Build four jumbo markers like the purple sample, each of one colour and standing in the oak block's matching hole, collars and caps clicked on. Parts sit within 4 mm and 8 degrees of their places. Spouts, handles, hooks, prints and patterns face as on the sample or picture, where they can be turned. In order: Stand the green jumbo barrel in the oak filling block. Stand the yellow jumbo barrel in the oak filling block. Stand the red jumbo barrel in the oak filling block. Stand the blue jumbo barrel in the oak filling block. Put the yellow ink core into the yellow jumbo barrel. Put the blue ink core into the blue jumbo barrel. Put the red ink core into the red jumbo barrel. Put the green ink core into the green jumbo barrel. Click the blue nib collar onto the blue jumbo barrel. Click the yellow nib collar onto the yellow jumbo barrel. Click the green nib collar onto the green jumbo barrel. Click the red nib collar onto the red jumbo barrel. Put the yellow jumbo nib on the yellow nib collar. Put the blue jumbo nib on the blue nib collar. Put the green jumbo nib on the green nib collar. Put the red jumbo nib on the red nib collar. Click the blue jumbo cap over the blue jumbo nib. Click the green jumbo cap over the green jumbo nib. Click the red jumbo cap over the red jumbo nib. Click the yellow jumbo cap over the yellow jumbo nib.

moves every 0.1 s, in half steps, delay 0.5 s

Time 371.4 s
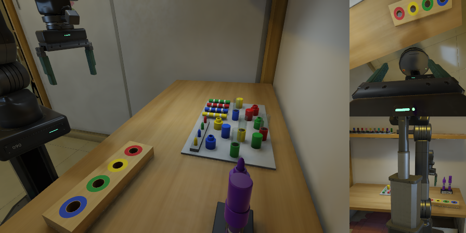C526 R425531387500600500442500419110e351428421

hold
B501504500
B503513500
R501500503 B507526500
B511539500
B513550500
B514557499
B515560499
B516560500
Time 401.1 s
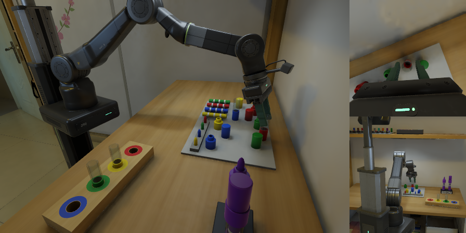C526 R569573384528594480441500419031e475485435

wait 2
R498478499
R496456499
R486430497
R472418496
R446420491
R422434486
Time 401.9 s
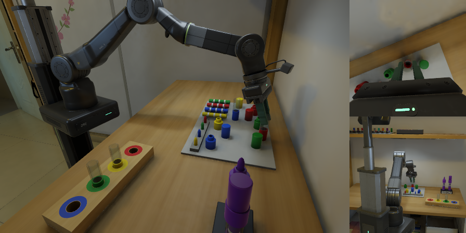C526 R569573384527594480441500419025e475485435

R404450482500498500500
R398464482
R396476483
R394484482
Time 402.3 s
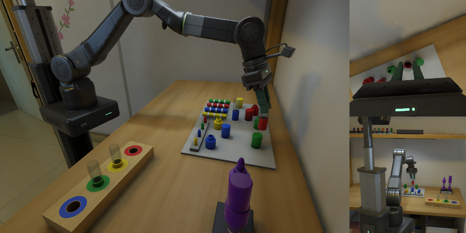C526 R566560383528594480441500419025e471477435

R392490481
R392494481
R392500481
R394502482
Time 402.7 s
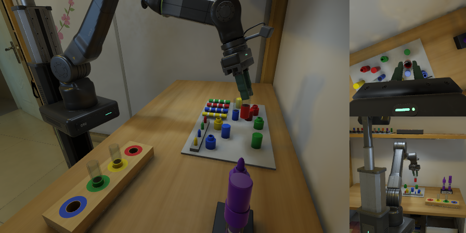C526 R548549380528594480442500419025e456460435

R394504482
R394508482
R394512482
R394514482
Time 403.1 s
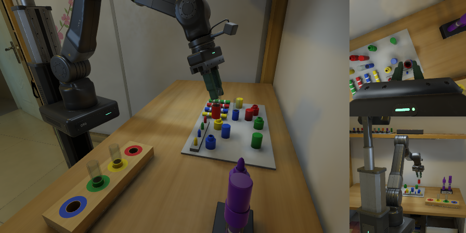C526 R525547376528594480442500419025e442448435

R394518482
R396522483
R402528483
R412532485
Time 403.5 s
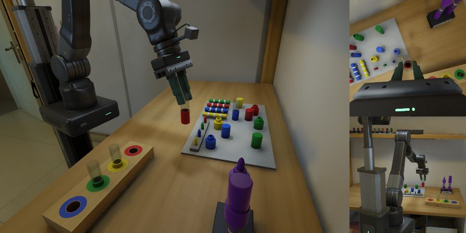C526 R502548372528594480442500419025e429441435

R438532490
R463530495
R484522498
R496514500
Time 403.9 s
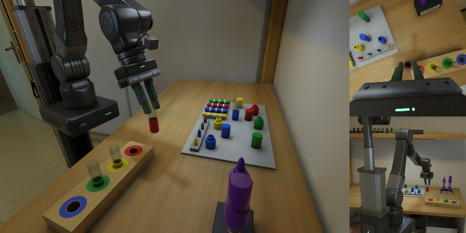C526 R479552368528594480442501419025e418437434

R499508502
R499506502
R499504502
hold
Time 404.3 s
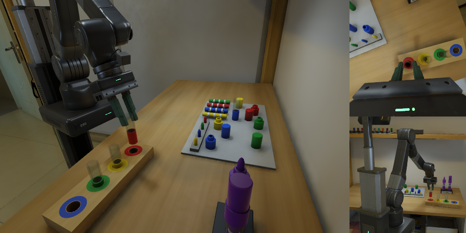C526 R466559365528594480442500419025e415436431

hold
hold
hold
R499498502
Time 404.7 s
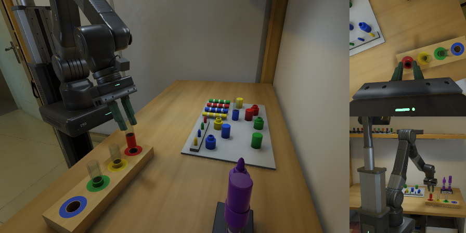C526 R465562365528594480441500419025e416437430

R501498503
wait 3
R499510504
R498520506
R499524504
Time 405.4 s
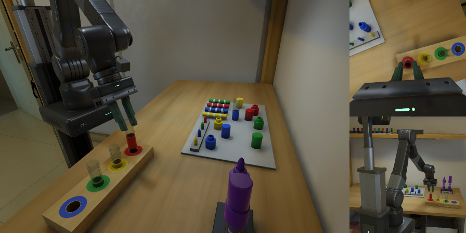C526 R465562365528594480441500419025e417437430

R499524502
R499528502
R497530503
R497538501
R499542502
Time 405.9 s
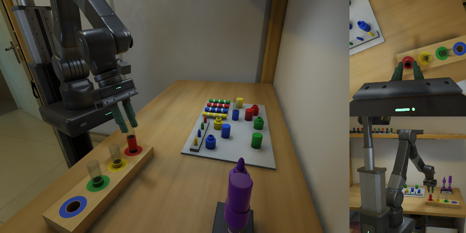C526 R465564366528594480441500419025e418438429

R503530497
hold
hold
R500496500498500499513
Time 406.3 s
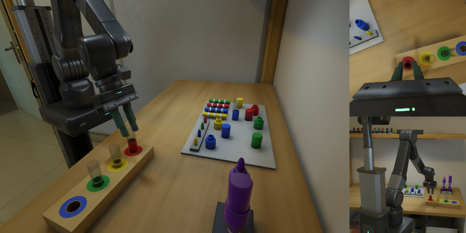C526 R465567366529593479442500419026e420439427

hold
hold
hold
hold
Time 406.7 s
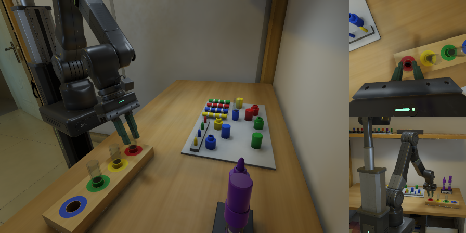C526 R465573366527594481442500419025e423442424

hold
hold
hold
R499478502
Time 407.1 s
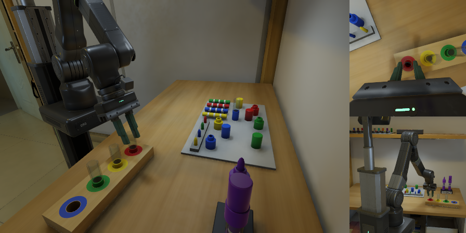C526 R465573366527594480442500419038e423442424

R501458503500500500506
R508440507
R518434515501500503500
R544438531502500505500
R569452545504500506500
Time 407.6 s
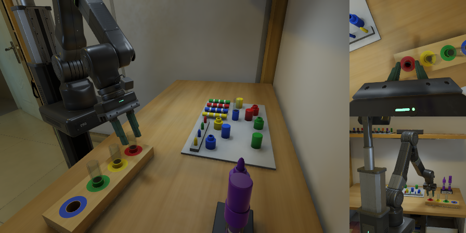C526 R465573366528594480441500419038e423442424

R585466553504500506500
R589474554506500507500
R590482557506500507500
R589488558506500507500
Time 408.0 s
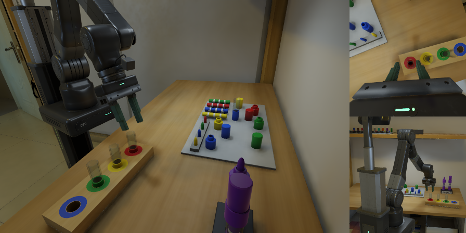C526 R468560368526594480442500419044e417437431

R589492558507498509500
R589494558507500509500
R590498557507500509500
R589500558507500509500
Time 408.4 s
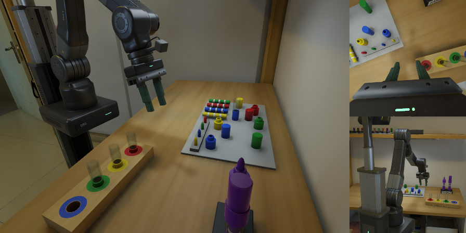C526 R487553379521596484441500419044e421437437

R589502558508500507500
R589502558508500507500
R588504556508498507500
R588508556506498507500
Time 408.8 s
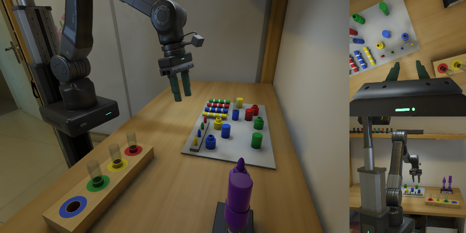C526 R506551391515598488441499419044e432441441

R588512556506500507500
R588516556506500507500
R585520553504500506500
R576524547503500503500
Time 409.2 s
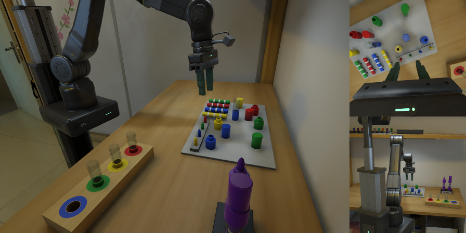C526 R526552404508600494441500419044e446449444

R553526535503500503500
R529526519
R511520506
R502514501
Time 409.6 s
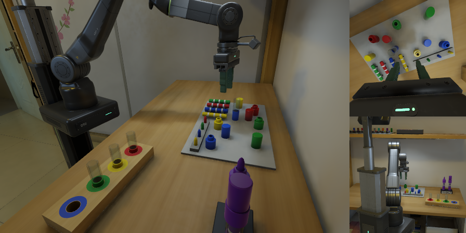C526 R546555416502600498442500419044e461462447

R498508499
R498504499
R497502501
hold
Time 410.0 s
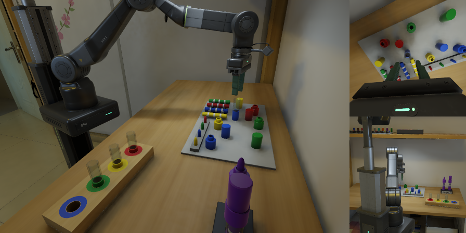C526 R556561422499600500442499419044e472474450

hold
hold
hold
R496498499
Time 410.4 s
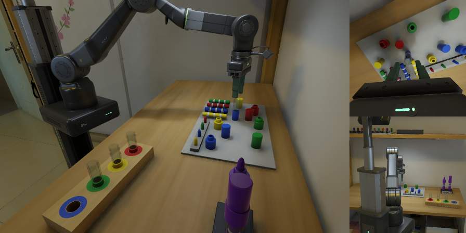C526 R556563422500600500442499419044e472475450

R495498496
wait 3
R498508499
R496522499
R497532497
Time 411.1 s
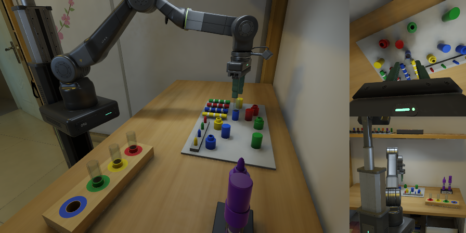C526 R556564422500600500442500419044e472475450

R497534497501502498500
R498530499
R497520501
R497508501
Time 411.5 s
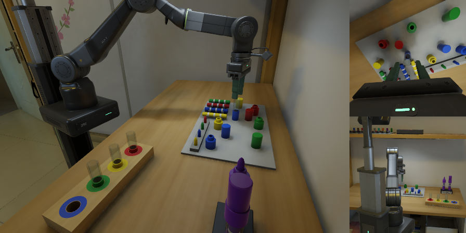C526 R556565422500600500442500419044e473476450

hold
R498498499500500500477
hold
hold
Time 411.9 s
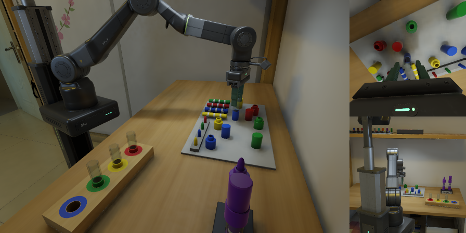C526 R556572422500600500441500419044e474478449

hold
hold
hold
R498498499500500500495
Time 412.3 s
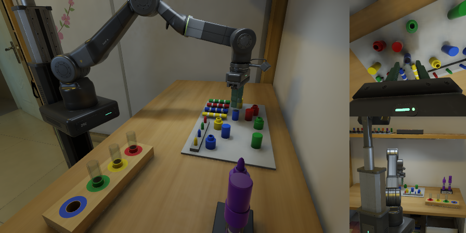C526 R556573422500600500441500419044e474478449

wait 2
R496478500
R494458498
R488440491
R477436481
R455436460
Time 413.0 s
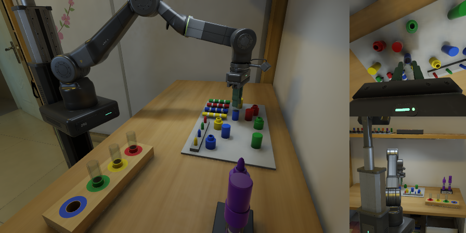C526 R556573422500600500441500419025e475479449

R436444442
R426452434
R424460434
R423466431
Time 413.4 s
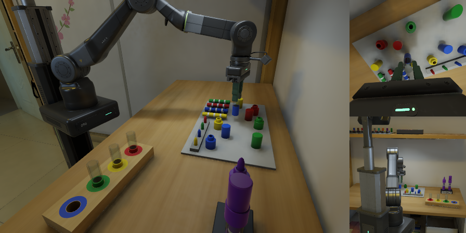C526 R555566421500600500441500419025e472475449

R421470430
R419474430
R419476430
R419478430
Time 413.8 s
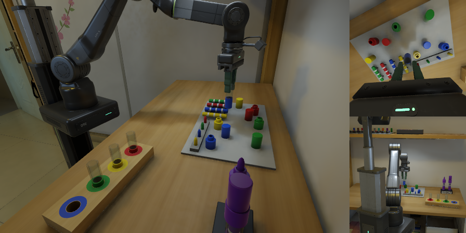C526 R543554410500600500441500419025e462464444

R419478430
R419480430
R419482430
R422486429
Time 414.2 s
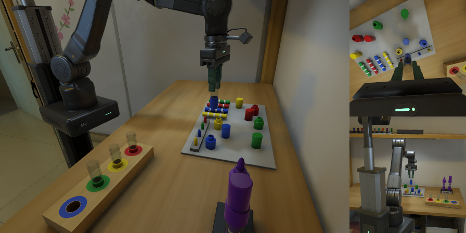C526 R527547395500600500441500419025e452455438

R420486428
R419488430
R419490430
R419492430
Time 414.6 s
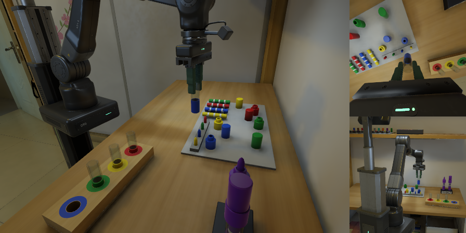C526 R510543380500600500441500419025e442449432

R419494430
R419498430
R419500430
R419504430
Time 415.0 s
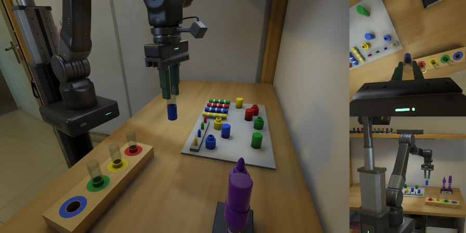C526 R493541364500600500441500419025e433446426

R421506430500498500500
R421512430
R421516430
R424528434
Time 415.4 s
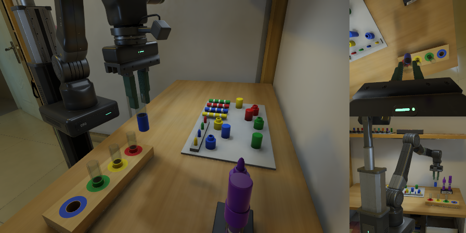C526 R476540349500600500441500419025e426445419

R429540438
R447556453
R464566470
R483560489
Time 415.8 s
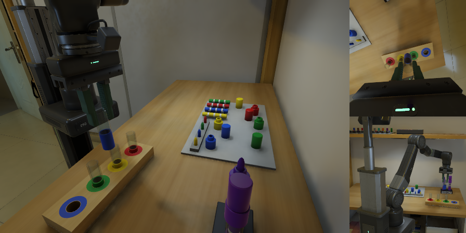C526 R459541333501600501442501419025e421448410

R494544500
R501526503
R501514503
R501508503
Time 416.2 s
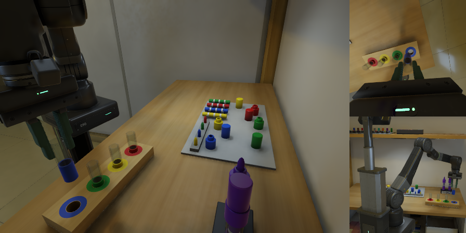C526 R444550320501600501442501419025e418453400

R499504504
R499502504
R499500502
hold
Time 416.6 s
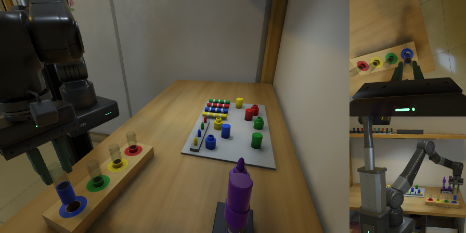C526 R442561318500600500442501419025e418457396

hold
hold
hold
hold
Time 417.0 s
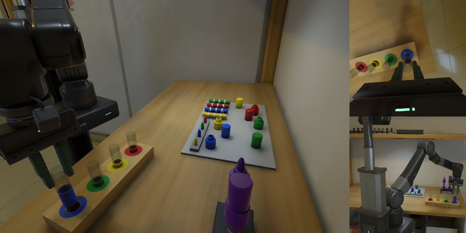C526 R442562318500600500442501419025e419457395

R502498505
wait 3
R498508506
R497516508497500501500
R498522506
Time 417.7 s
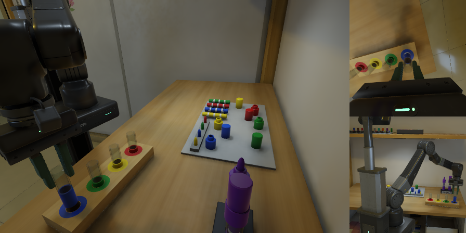C526 R442563318500600500442501419025e419458395

R500522504
R499526502
R499528502
R499524502
R501516503
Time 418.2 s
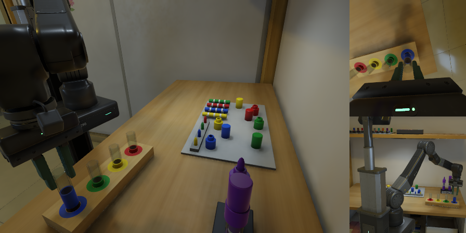C526 R442565319500600500442500419025e419458395

hold
R499500502
hold
hold
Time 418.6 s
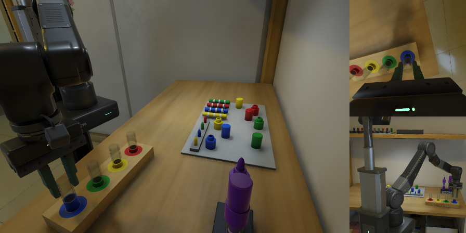C526 R442571319500600500442500419025e420460393

hold
R499498502500500500513
hold
hold
hold
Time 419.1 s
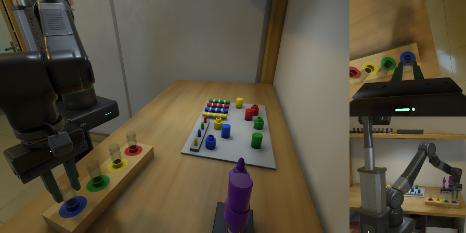C526 R442573319500600500442500419025e421461392

hold
hold
hold
hold
hold
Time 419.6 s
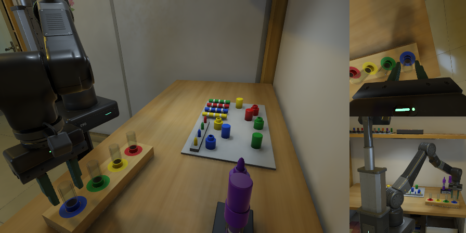C526 R442573319500600500442500419038e421461392

R501480503
R500460504500500500496
R506446513
R515442523499500497500
R534450547499498497500
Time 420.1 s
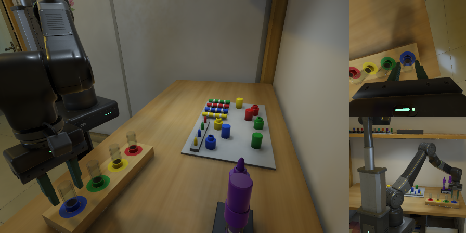C526 R442573319500600500442500419038e421461392

R549462569497496497500
R559476583498494495500
R560484586498494495500
R563492585498494493500
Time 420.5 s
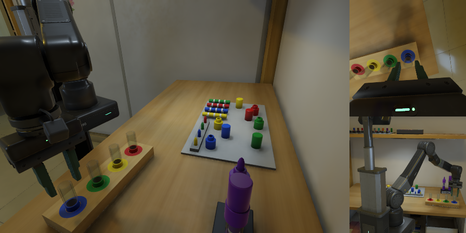C526 R443566320500600500442500419038e420458395

R564496587496494492500
R564498587496494492500
R564500587496494492500
R562502587496494492500
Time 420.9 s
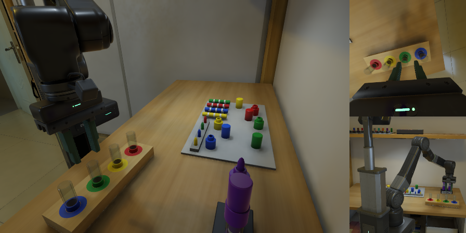C526 R452558333503600498444500417034e421450407

R562504587496492492500
R563506585497492490500
R563508585497492490500
R562508587496492492500
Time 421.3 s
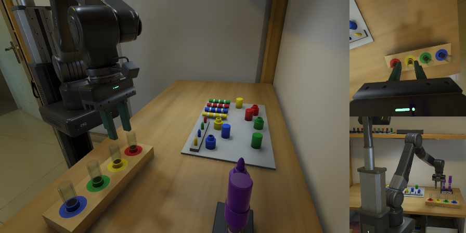C526 R466557351508600495448500415034e423444418

R562508587496492492500
R563510585497494490500
R561514584497494490500
R561514584496492492500
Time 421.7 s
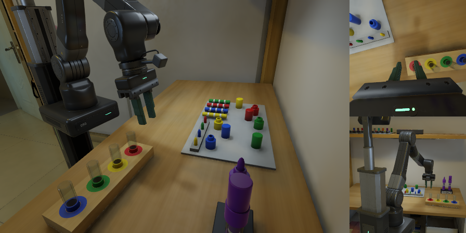C526 R480558369514599493452501412034e426441429

R563514585496492492500
R561516584496494492500
R561518584498494493500
R561522584498494493500
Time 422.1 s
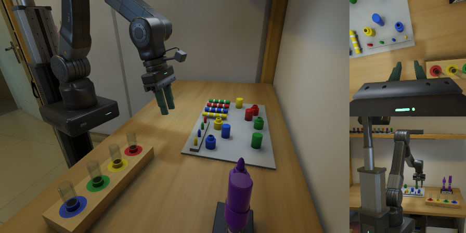C526 R494560388520598491457501410034e430441438

R559524583498494493500
R555528578498494493500
R549528569498496495500
R534528551500498496500
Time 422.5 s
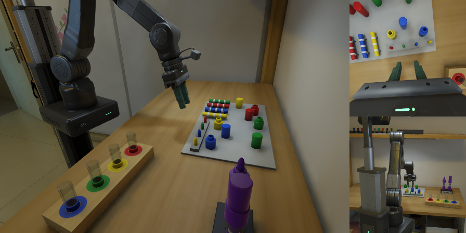C526 R507564406526596489462500408034e436442446

R519526530
R507518511
R501512503
R498508499
